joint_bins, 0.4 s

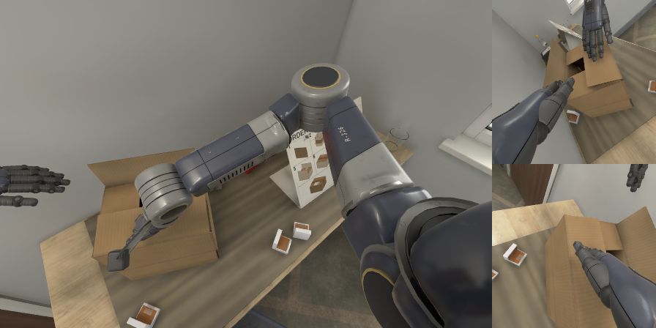R joints 6 92 -101 105 70 -67 59, 342 78 272, -18 -19 -96, 68 68 -26, 28, tips 56 104 74, 26 140 101, 4 154 101, -18 144 98, -40 123 85. L joints 65 85 -80 64 116 -90 -77, 497 374 341, -2 3 -100, -22 98 3, 30, tips 55 -104 74, 26 -144 97, 5 -153 102, -18 -145 97, -40 -123 85. Torso joints 723. Base. Head -20 50. Camera 106 -24 780, 60 -22 -77, -34 -94 0

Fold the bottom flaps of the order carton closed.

129 126 126 127 125 130 128 65 128 128 128 128 128 128 129 127 129 129 129 128 128 128 128 93 165 115 143 109 140 207 77 128 128 128 128 128 128 128 128 128 128 128 128 128 128 128 126 128 128 128 128 128
